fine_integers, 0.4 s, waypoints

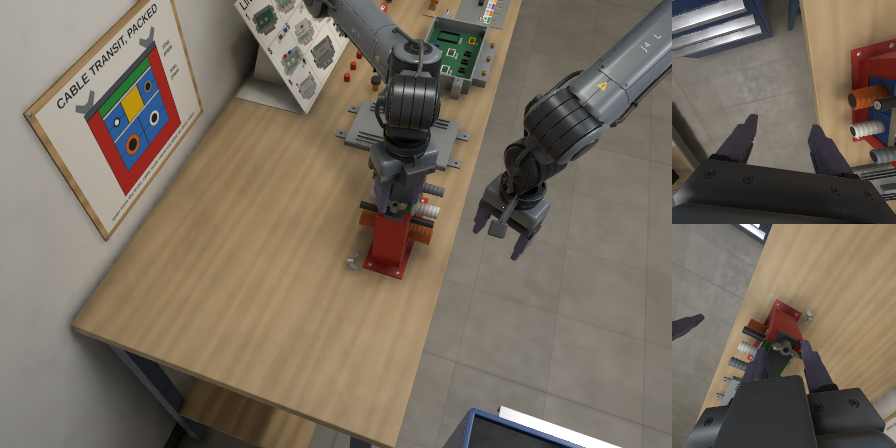R 486 -38 193, 2 0 -100, 46 -89 1, 46. L 490 151 121, 0 0 -100, -58 -81 0, 70. Base. Camera 1047 -57 894, -57 -9 -81, -15 99 0
48606,-3802,19265,30407,7483,321,4620,48952,15052,12058,29904,-9592,-36,6966,0,0,0

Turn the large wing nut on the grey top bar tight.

48766,-3874,19258,26668,16424,97,4620,48963,15061,12054,29899,-9590,-41,6966,5,7,-3
